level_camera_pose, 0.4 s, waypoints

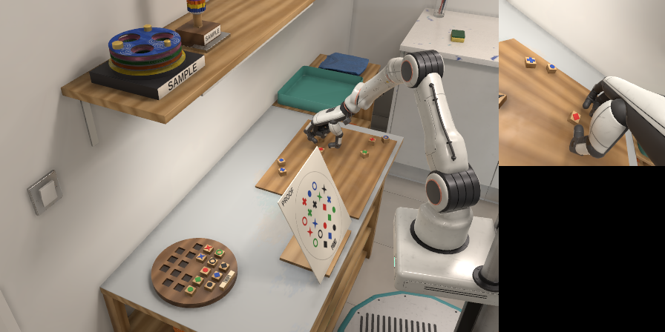R 281 1165 1685, 0 100 1, -87 -1 50, 27, tips 24 32 155, 23 101 157, 9 61 105, -14 57 93, -31 55 84. Base. Camera 1971, -1 60 80, 100 2 0
R570791671500600501413499550027t500500500i500500500m500500500r500500500l500500500 B500500500

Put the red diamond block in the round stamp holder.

R570791671500600501413499550028
